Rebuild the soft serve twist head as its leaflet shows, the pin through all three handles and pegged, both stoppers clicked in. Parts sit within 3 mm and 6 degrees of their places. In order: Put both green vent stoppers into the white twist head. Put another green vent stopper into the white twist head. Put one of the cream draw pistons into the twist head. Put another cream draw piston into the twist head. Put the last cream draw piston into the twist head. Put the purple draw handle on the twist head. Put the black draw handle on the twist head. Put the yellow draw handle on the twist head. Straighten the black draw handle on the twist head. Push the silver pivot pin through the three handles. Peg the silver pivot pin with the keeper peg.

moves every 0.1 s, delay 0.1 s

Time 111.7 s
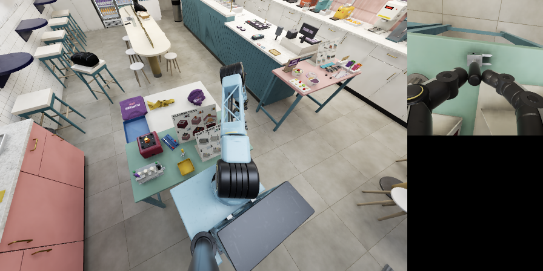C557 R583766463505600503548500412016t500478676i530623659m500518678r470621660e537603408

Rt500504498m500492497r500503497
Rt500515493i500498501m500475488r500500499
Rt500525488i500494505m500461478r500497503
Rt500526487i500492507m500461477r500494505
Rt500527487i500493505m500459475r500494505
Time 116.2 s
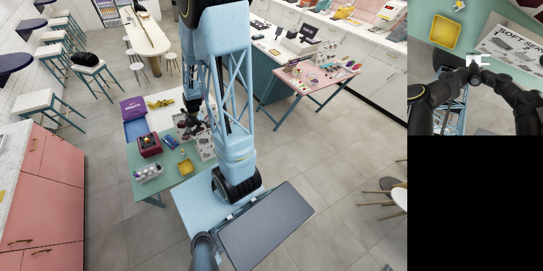C557 R483685378499600500565501576011t500481674i530595676m500516677r470595676e502510333

R456510461500481501500
R457511461499481502500
R457512461499481502500
R457513463500482501500
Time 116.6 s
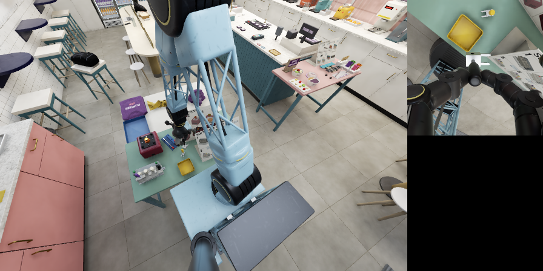C557 R465689362498600500542501591011t500481674i530595676m500516677r470595676e492512330

R457514463500482501500
R456516463500481501500
R457517464500481502500
R457519464500481502500
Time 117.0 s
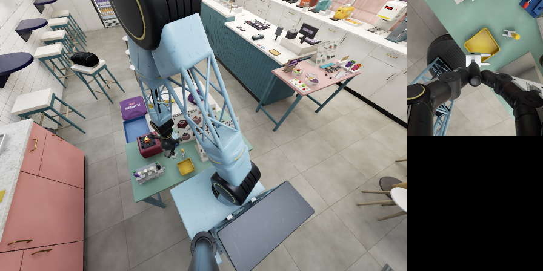C557 R448695347498600499517501598011t500481674i530595676m500516677r470595676e479516326

R457520465500481502500
R457522466500481501500
R457523467500481501500
R458526468500482502500
